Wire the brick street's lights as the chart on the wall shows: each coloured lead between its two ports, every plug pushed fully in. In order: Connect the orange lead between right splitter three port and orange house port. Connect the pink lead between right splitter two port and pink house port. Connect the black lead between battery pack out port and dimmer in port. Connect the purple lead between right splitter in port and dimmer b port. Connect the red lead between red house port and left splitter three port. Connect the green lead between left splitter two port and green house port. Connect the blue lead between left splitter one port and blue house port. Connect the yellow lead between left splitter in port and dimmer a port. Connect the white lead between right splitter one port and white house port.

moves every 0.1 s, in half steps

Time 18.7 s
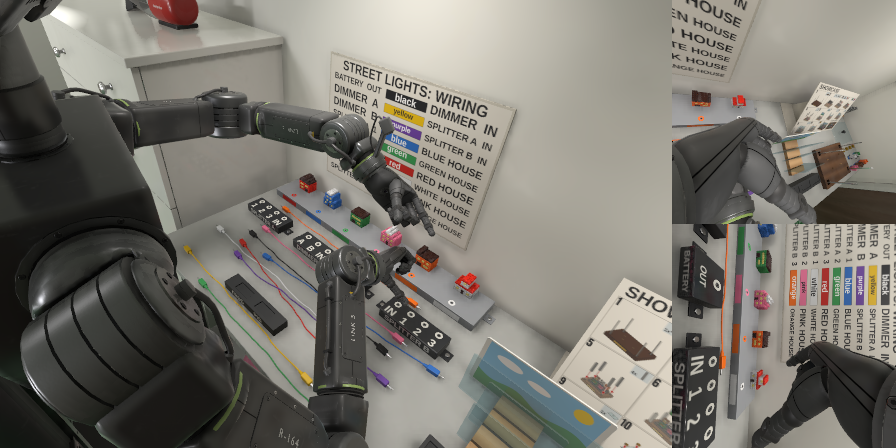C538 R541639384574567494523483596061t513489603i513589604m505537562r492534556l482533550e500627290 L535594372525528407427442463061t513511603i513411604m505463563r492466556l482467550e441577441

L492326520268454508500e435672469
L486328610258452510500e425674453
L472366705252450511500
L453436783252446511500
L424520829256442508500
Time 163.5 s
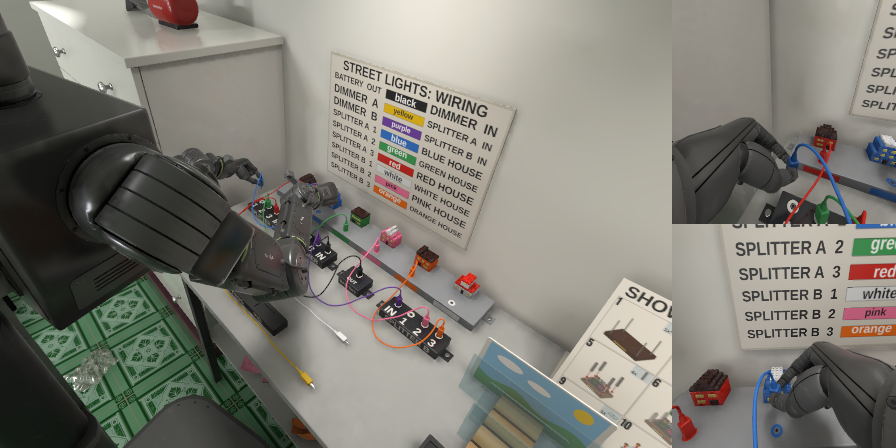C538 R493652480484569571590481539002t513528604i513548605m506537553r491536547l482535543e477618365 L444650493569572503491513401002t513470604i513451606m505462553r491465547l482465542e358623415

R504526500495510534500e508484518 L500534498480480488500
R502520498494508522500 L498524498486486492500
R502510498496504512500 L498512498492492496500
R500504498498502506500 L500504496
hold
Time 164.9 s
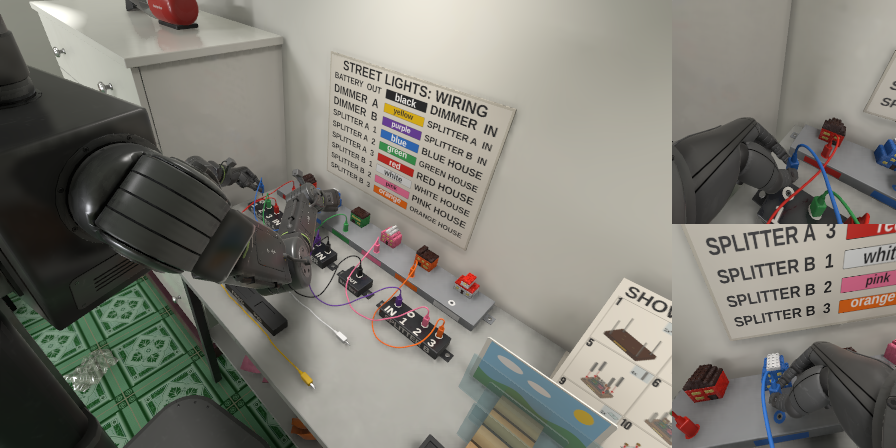C538 R494657481475567570594500534002t513528604i513548606m506537553r491536547l482535543e478617367 L445656493574567502503500400002t513471604i513451606m505462553r492464547l482465542e362625412

hold
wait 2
R496500494500500498500 L498504494
R490502490502500496500 L498510490502500498500
R488506488502500494500 L498512482504500498500
R488506490 L498510476
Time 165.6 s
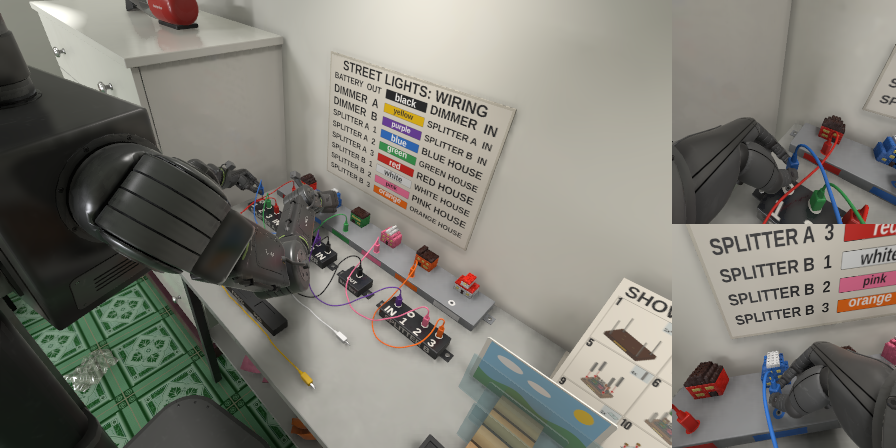C538 R493658480476567570594498534002t513528604i513548606m506537553r491536547l482535543e477618366 L444658491575567503503501400002t513471604i513451606m505462553r492464547l482465542e361626411

R492508492 L502506474
R496508494 L506504474
R498510496 L508502478
R500510498e504494506 L508500482
R500508498e508492506
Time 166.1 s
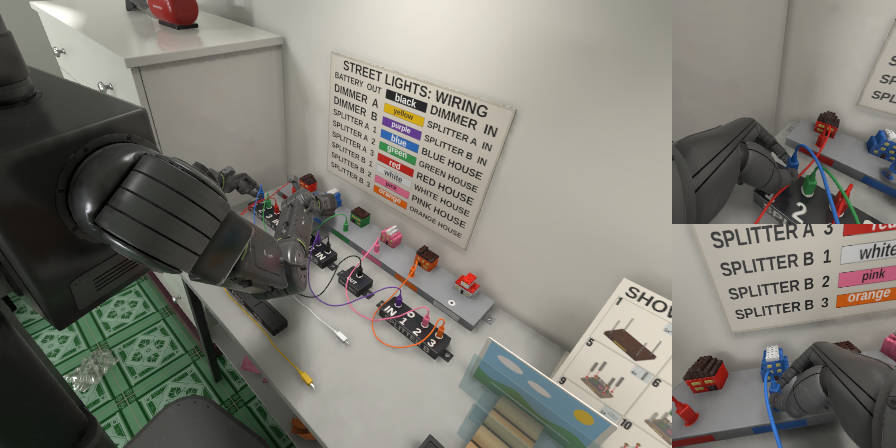C538 R492660479477567570594497534002t513528604i513548606m506537553r491536547l482535543e476618366 L445659487575567504503502400002t513471604i513451606m505462553r492464547l482465542e362628407

R500506498e512492506 L500498496
L496498506
L492496512
R500502498 L492496514
L492498512
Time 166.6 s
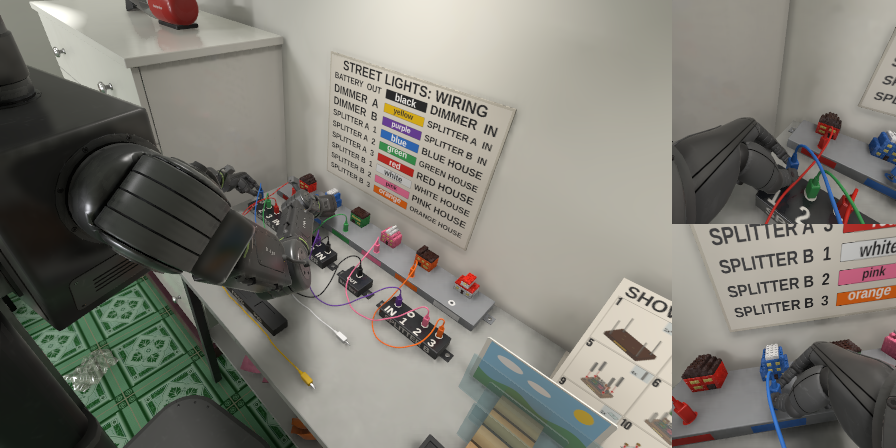C538 R492661479477567570594497534002t514528604i513548605m506537553r491536547l482535543e478617366 L445659489575566503503502400002t513471604i513451606m505462553r492464547l482465542e361627408

Rt500510497r500501500 L494500508
L498502504
L500504500
L500508498
L500508498
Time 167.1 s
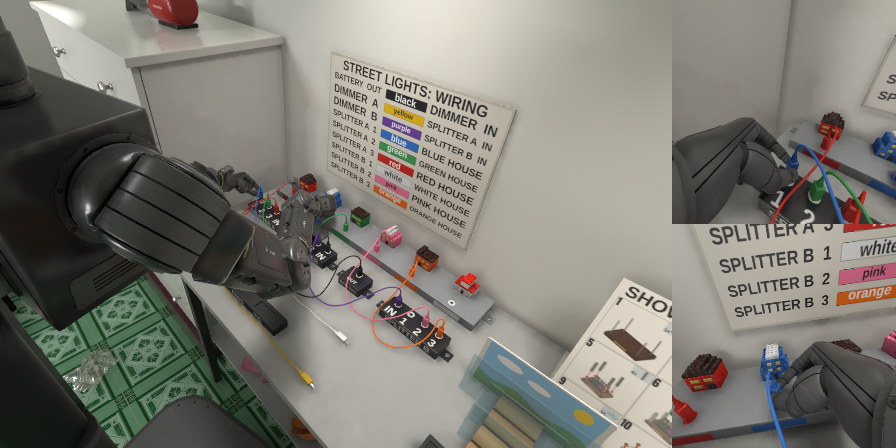C538 R492661479477567570594497534002t513528604i513548606m506537553r491536547l482535543e478617366 L444660490575566503503502400002t513471604i513451606m505462553r492464547l482465542e361627409

L500508498
hold
L500502498
hold
hold
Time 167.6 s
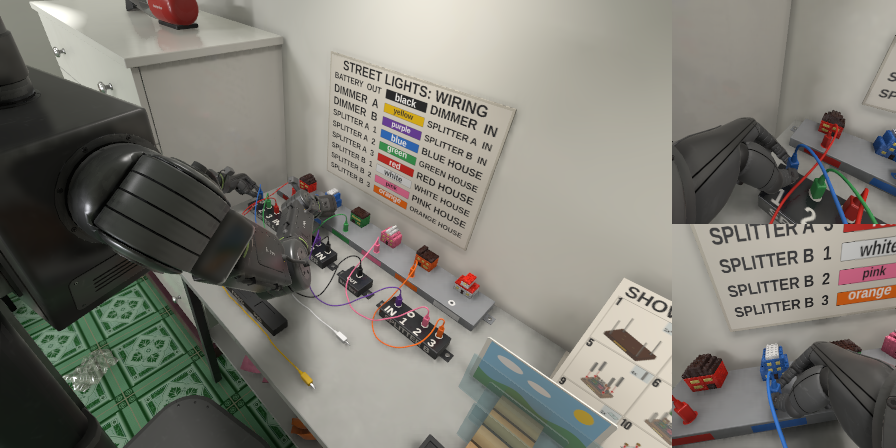C538 R492661479477567570594497534002t513528604i513548606m506537553r491536547l482535543e478617366 L444661490575566504503502400002t513471604i513451606m505462553r492464547l482465542e361627409

hold
Rt500513495i502487495 L500502498t501487496i502515494m500500501l500500501
R498504498t502524490i505477489m500500501r500499501 L500504496t503476490i505525488r500500501
R498506498t504532483i507469481 L500508496t504467483i507533480
R498510498t504532483i507468480r500500499 L500510496t504467482i507533479
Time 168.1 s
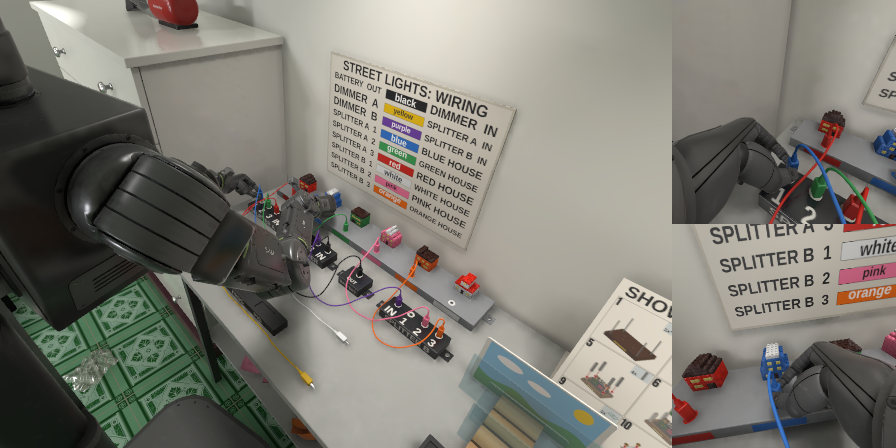C538 R492661479477567570594497534000t513530604i513548605m506537554r491535548l482535543e478617366 L444661490575566504503502400000t513470604i514452605m505462553r492464548l482465543e361627409

R498514498t504532482i507467479m500500499r500501499 L502514496r500500499
R500516498 L502518498i507533479m500500499
R500516498 L502518498
R500514498 L502520498
R500516500 L502522498
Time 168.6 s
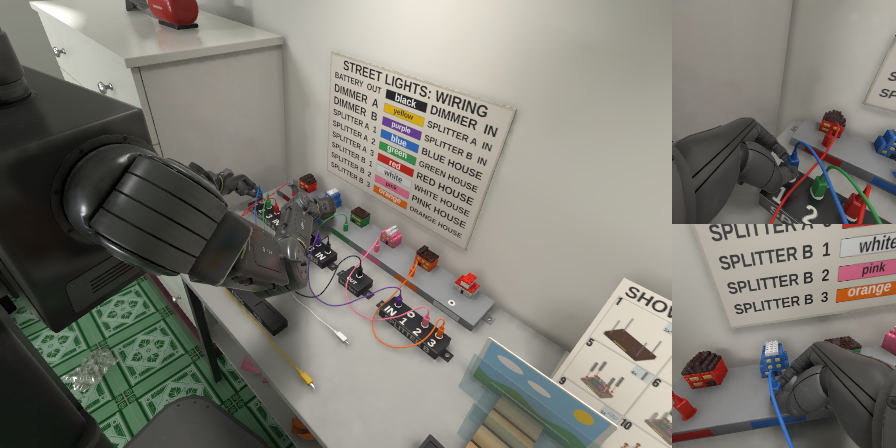C538 R492662479477567571594497534000t514530603i514548606m506537553r491536547l482535543e477617367 L444661490575566504503503400000t515469604i514452606m505462553r492464547l482465543e361627409

R500518500498500500500e504496506 L504522496
R500518500e506494506 L504524496
R500520500e508494506 L504526496
R500520500 L504528496
R500522500 L506522498
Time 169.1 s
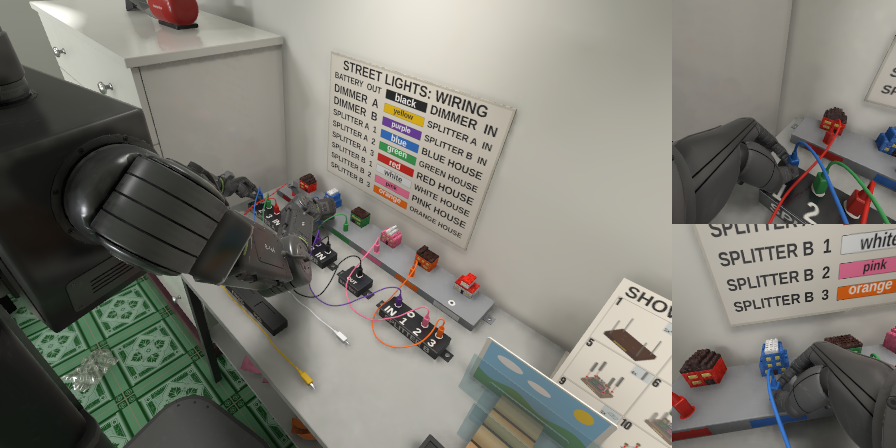C538 R492664479477567571594496534000t514530603i514548606m506537553r491536547l482535543e478616368 L444664490575566504503503400000t515469604i514451606m505462553r492464547l482465543e362627409

R500520498 L502520496
R500516498 L502518496
R500516498 L502518496
R500516498t501530483
hold
hold
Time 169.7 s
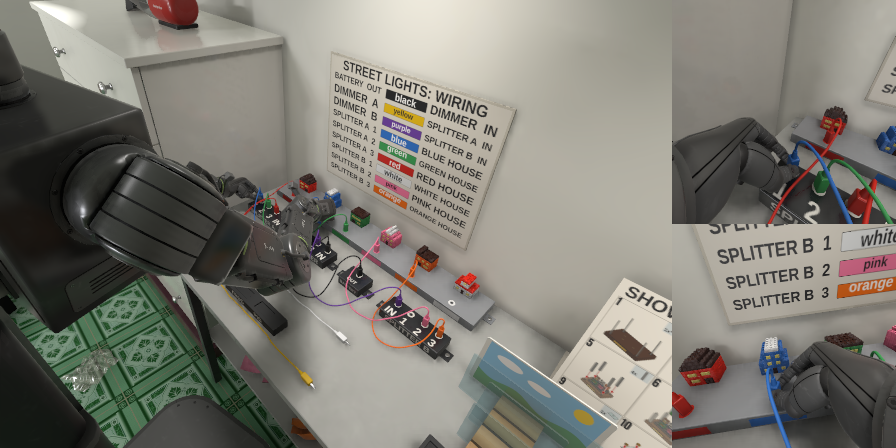C538 R492664479477567571594496534000t515530603i514548606m506537553r491536547l482535543e478616368 L444664490575566504503503400000t516469604i514451606m505462553r492464547l482465543e362627409

Rt503531483
L502518498
hold
L500518500
hold
L500518500
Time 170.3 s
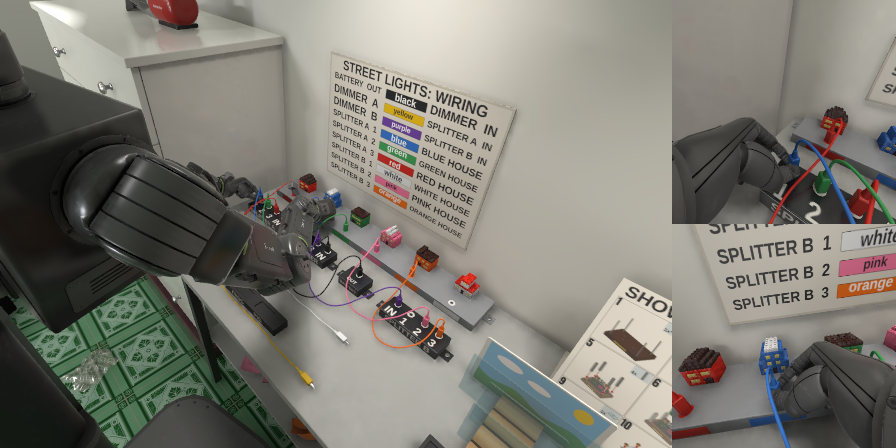C538 R492664479477567571594496534000t515530603i514548606m506537553r491536547l482535543e478616368 L444664490575566504503503400000t517469604i514451606m505462553r492464547l482465543e362627410

L500518500
L502518500
hold
L502514498
hold
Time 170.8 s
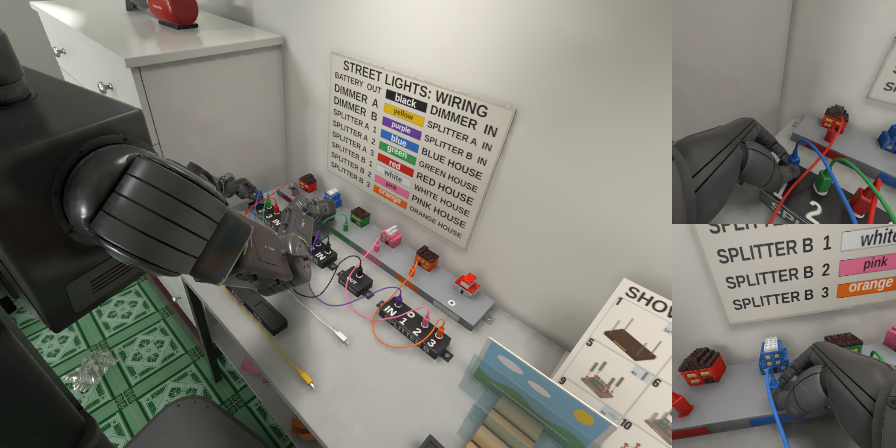C538 R492664479477567571594496534000t516530603i514548606m506537553r491536547l482535543e478616368 L444665490575566504503503400000t517469604i514452606m505462552r492464547l482465543e362627410

hold
R500506498500500500500t500517494i502481492 L500504498t500483493i503519492
R500498496t501500500i500499500 L500498498500500500500t500501500i500501500
R500496498t500499500i499501500 L500496498i500499500
Rt499499500i498501500 L500494498t500501500i499499500
R498496498t499499499i499502499 Lt500501500i500498500
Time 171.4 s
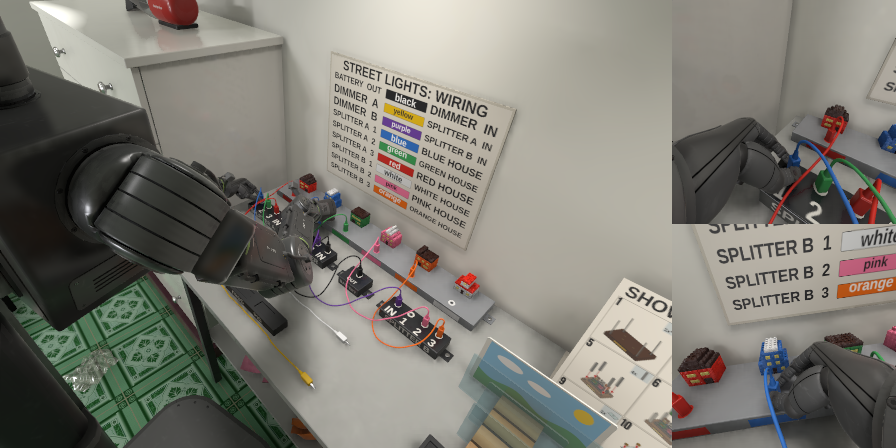C538 R492664479477567571594496534003t516528604i515550606m506537553r491536547l482535543e478617367 L444665490575566504503502400003t517472604i514450606m505462552r492464547l482465543e362627409

Rt500498499i500502499 Lt500502500i500498500
Rt499493500i499508499m500499504r500498502l500500501 Lt498507500i499493499m500501504r500502502l500501502
Rt498494501m500499506r500498503l501498503 Lt497506500r500503503l500501503
R500498496i499505500m500499506r500498506l500498504 Lt497504500m500501507r500501505l501502504
Rt498499501i499501500m500500505l500499502 Li500499500m500500504r500500504l500500503
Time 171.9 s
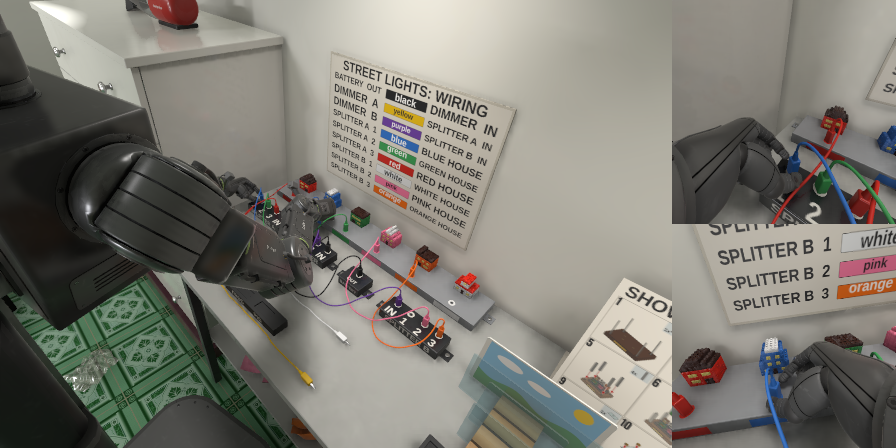C538 R492664479477567571594496534013t514521604i513558605m506536558r492534550l482533546e478617367 L444664490575566504503503400013t514478604i513443605m505464557r492466550l482466546e362627409

Rm500500504l500500501 Lt498500500m500499503r500500503l500500501
R500496496t499499500i499500500r500500502l500500501 Lt499501500i500499500m500500502l500500501
R504486494r500500502 L498490496i500499500m500500502r500500502l500500501
R508468488500498498500l500500501 L494476496m500500502r500500502
R516434482500494490500l501500501 L490448494508498502500m500500502l500500501
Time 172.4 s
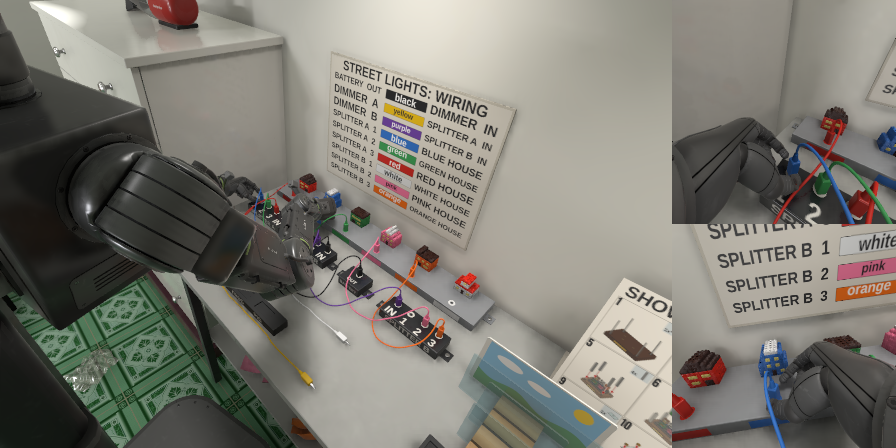C538 R492663478477567571594497534014t513520604i512558605m506536562r492534555l482533548e480617365 L444664490575566504503503400014t513479604i513442605m505464561r492466554l481466548e361627409

R520404474496490480500l501500501e559500461 L490424490514498504500r500500501l501501502
R517386470493484468500l500500501e569492463 L492412486526498508500r500500501
R511386466489482460500l500500502e569484469 L494408486534496511500
R503394460487480456500 L498414484540496517500
R495406454487480454500 L502420484544494519500
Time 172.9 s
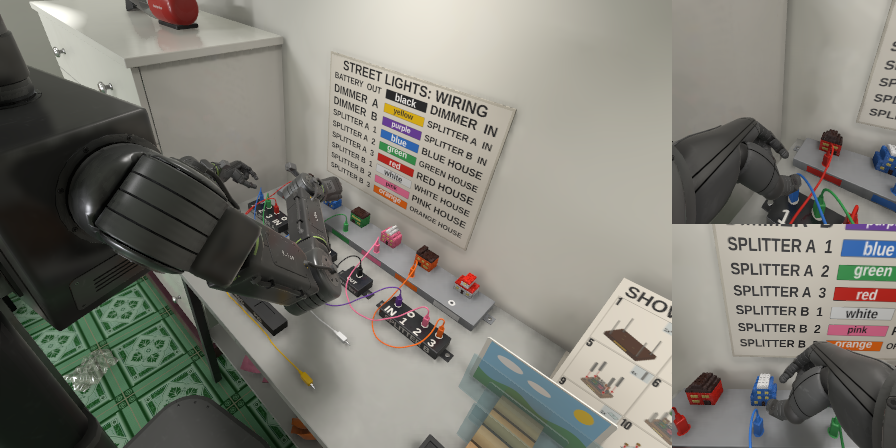C538 R495642473485574565588480543014t513520604i512558605m506536562r492534555l482533550e492616358 L442647489571568517504520402014t513479604i513441605m505464562r492466556l482467550e360629403

R489422442485482452500 L506434482544492523500e521512468
R481438432483484452500 L510444482544492525500e518508480
R474458418481486452500 L514460482543490529500e512502492
R470474405479490454500 L518472480539490531500e514502494
R466488389477492454500 L514484476537490535500e510502496
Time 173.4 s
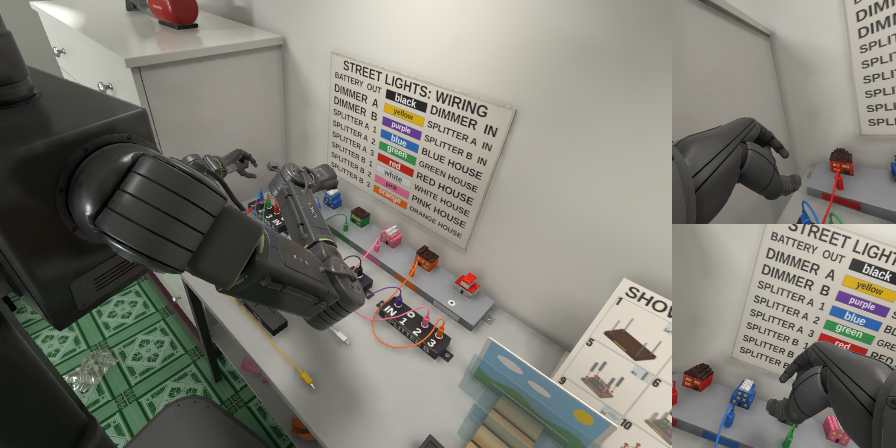C538 R493631459504583556573459555014t513520604i512558605m506536562r492534555l482533550e500615350 L443637486556572541503548412014t513479604i513441605m505464562r492466556l482467550e363631399

R464496375473496456500e513514436 L507492468535490537500e506504490
R464498365471498457500e485534424 L489496452531490541500
R463498359469500459500e424570405 L471496435527490542500
R465498357465504461500e360592389 L448496415523492544500
R469500353463508463500e320590381 L430498399519492546500
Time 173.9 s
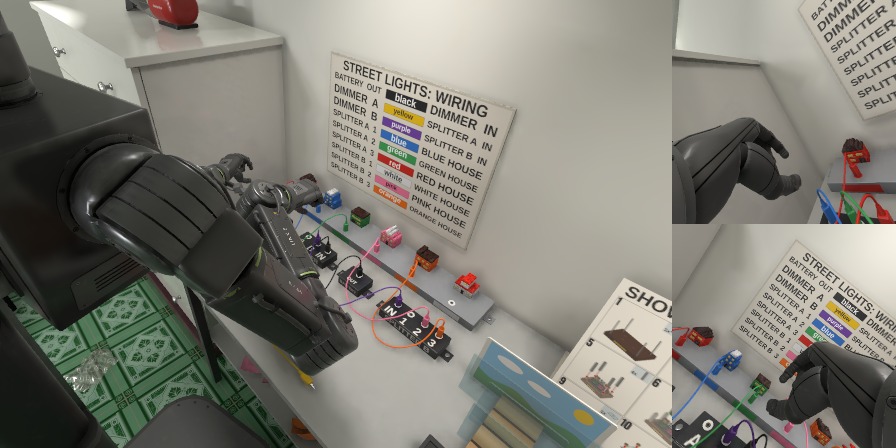C538 R486630433527587541558452566014t513520604i512558605m506536562r492534555l482533550e494624334 L440636477532574559493564423014t513479604i513441605m505464562r492466556l482467550e361632393

R475502350459514465500e304568384 L418500391515494548500e438500413
R479504350457516467500e308540392 L412502390511494548500e432494411
R481504352453520471500e316516399 L410502390505496548500e428486415
R481506354454520475500e328494407 L408502392501496550500e423478423
R479512356452522479500e334476409 L408504394497498550500e421472431
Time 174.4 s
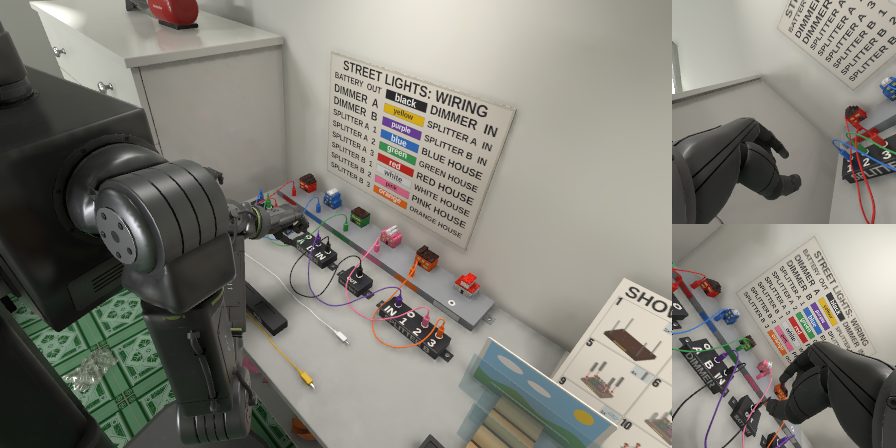C538 R482630406546587516554458573014t513520604i512558605m506536562r492534555l482533550e458632312 L424636458509576565476565428014t513479604i513441605m505464562r492466556l482467550e347630377

R479520358450522483500e338458411 L410506400495500550500
R483532362450522489500e362448417 L420516409491502550500
R490544366450522493500 L433526423489504550500
R498558372450522497500 L451540443485506548500e475480452
R508570380450524501500e453460443 L469552461483508548500e495492460
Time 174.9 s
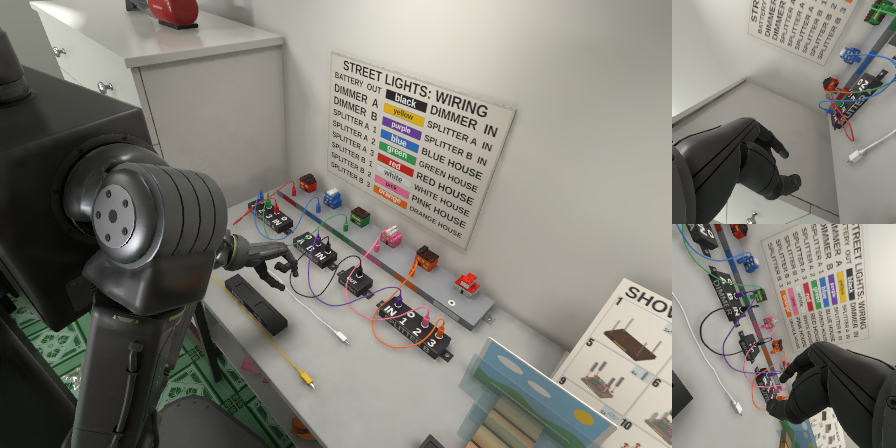C538 R479637376553582479562479575014t513520604i512558605m506536562r492534555l482533550e435624295 L407640438481577561454548425014t513479604i513441605m505464562r492466556l482467550e334624366

R516582390456522503500e469466453 L486564478479510548500e512502480
R522588400462518505500e471468461 L496572490479514546500e524510490
R526590414472512505500e477470462 L502578498477516546500e532514493
R531588425482508504500e485474466 L504580500475518544500e532514501
R535584439 L504578500477518540500e524512516
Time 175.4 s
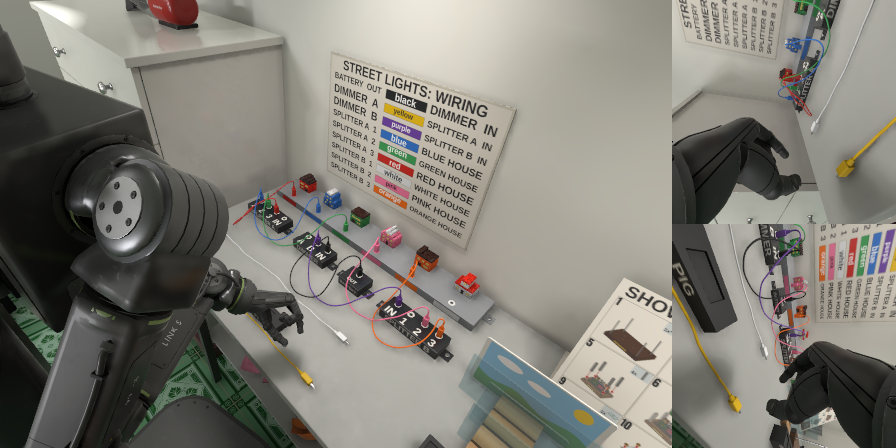C538 R484653356548575454571498571014t513520604i512558605m506536562r492534555l482533550e430618286 L404654436462576553436519426014t513479604i513441605m505464562r492466556l482467550e338626363

R535578449 L502574502479516534500
R531564461 L502562502484512522500
R525546472 L500546500488508514500
R516528484 L500528500494504506500
hold
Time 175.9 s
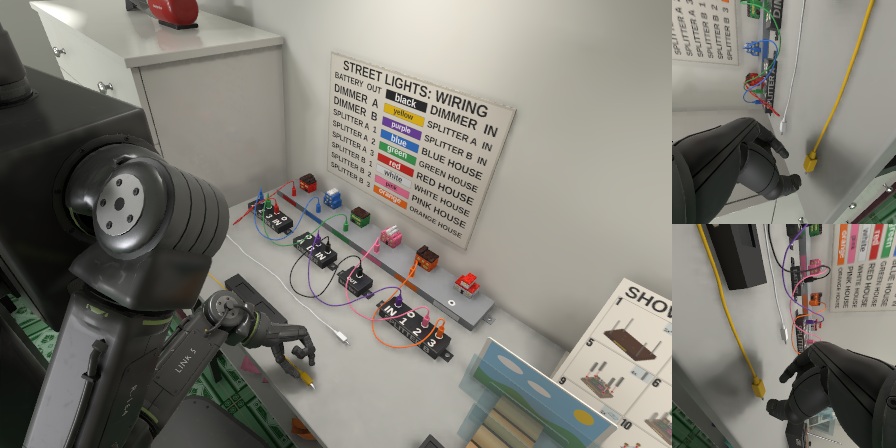C538 R490665348547575453571500570014t513520604i512558605m506536562r492534555l482533550e433616281 L405665436453574548429501430014t513479604i513441605m505464562r492466556l482467550e341627366

hold
hold
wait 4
R500500502 L502500502
hold
hold
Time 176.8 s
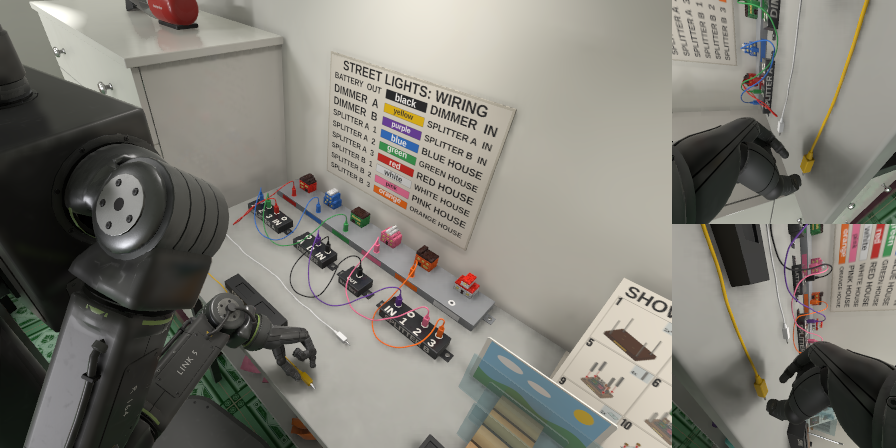C538 R490666348547575453571500570014t513520604i512558605m506536562r492534555l482533550e434616281 L405666436453574548428500430014t513479604i513441605m505464562r492466556l482467550e341627367

hold
L500500500
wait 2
R500506500498502500500 L500504500
R498510500 L500510500
R498516502 L500516500
R498520502 L500520500
R498522502 L500524500
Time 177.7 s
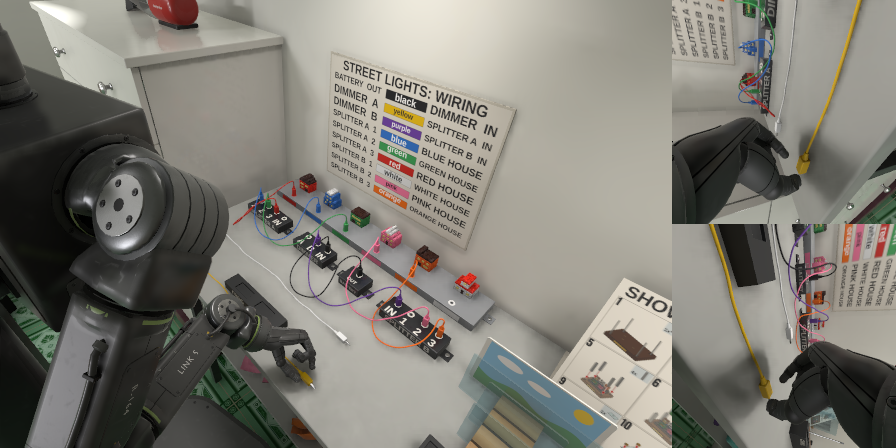C538 R489668348547574452572500570014t513520604i512558605m506536562r492534555l482533550e433617282 L405668436453574548428500430014t513479604i513441605m505464562r492466556l482467550e341627367

R500522500t500503500i500498500 L500522500t500498500i500502500
R500518500t500505500i501496500 L500520500t500496500i500504500
R500514500i501495500 L500514500i500504500
R500508500t500504500i501495500 Lt500496500i500505500
Rt500504500i500496500 L500504500t500497500i500505500
